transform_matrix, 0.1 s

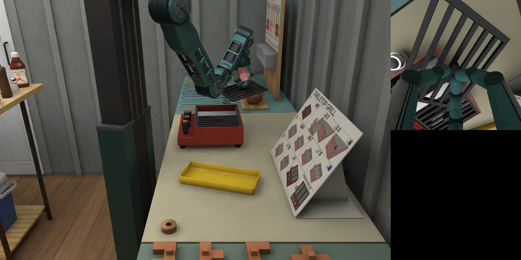R 252 428 206, 17 12 -98, 67 -74 3, 6, tips 0 -19 153, 7 4 148, -7 4 147. Base. Camera 473 -1065 627, -27 88 -39, 96 28 -3
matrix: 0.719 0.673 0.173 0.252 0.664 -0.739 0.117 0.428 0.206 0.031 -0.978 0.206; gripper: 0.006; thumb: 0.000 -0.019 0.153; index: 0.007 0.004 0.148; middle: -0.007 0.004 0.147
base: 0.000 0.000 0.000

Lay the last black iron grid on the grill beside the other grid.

matrix: 0.817 0.571 0.079 0.214 0.566 -0.821 0.083 0.407 0.112 -0.023 -0.993 0.195; gripper: 0.000; thumb: 0.000 -0.002 0.144; index: -0.002 -0.001 0.142; middle: 0.002 -0.001 0.142
